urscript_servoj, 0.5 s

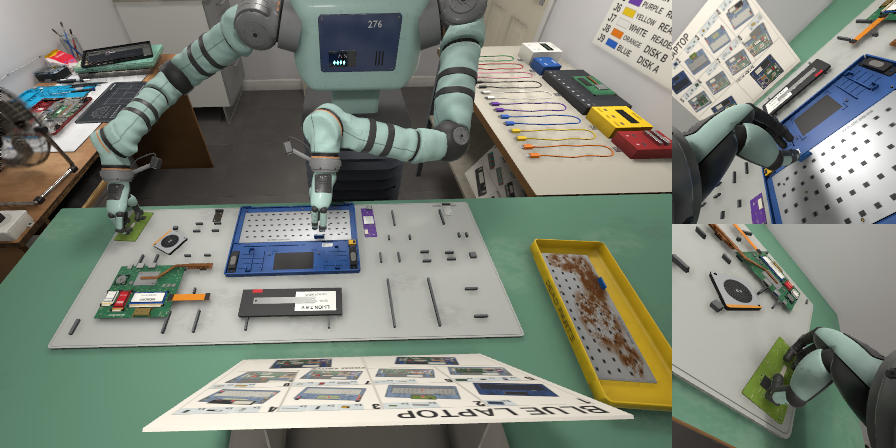R joints -11 59 15 94 80 -56 10, 394 -561 6, 4 1 -100, 100 -7 3, 13, tips 14 21 90, 14 57 91, 5 36 62. L joints 59 6 -58 95 56 -123 125, 446 -104 69, -2 -11 -99, -100 -8 2, 12, tips 12 -27 104, 18 -52 105, 3 -51 105. Torso joints 240. Base. Camera 928 -59 581, -68 -1 -73, 1 100 -1
servoj([-0.1974, 1.0369, 0.2600, 1.6374, 1.3889, -0.9731, 0.1776]) # right
rq_move(214) # right
set_thumb([0.014, 0.021, 0.090]) # right
set_index([0.014, 0.057, 0.091]) # right
set_middle([0.005, 0.036, 0.062]) # right
servoj([1.0349, 0.0968, -1.0139, 1.6572, 0.9770, -2.1392, 2.1810]) # left
rq_move(218) # left
set_thumb([0.012, -0.027, 0.104]) # left
set_index([0.018, -0.052, 0.105]) # left
set_middle([0.003, -0.051, 0.105]) # left
set_torso([0.240])
set_base([0.000, 0.000, 0.0000])

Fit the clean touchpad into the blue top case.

servoj([-0.1957, 1.0329, 0.2580, 1.6340, 1.3860, -0.9693, 0.1739]) # right
rq_move(244) # right
set_thumb([0.014, 0.026, 0.091]) # right
set_index([0.016, 0.049, 0.092]) # right
servoj([1.0359, 0.0956, -1.0140, 1.6548, 0.9770, -2.1384, 2.1803]) # left
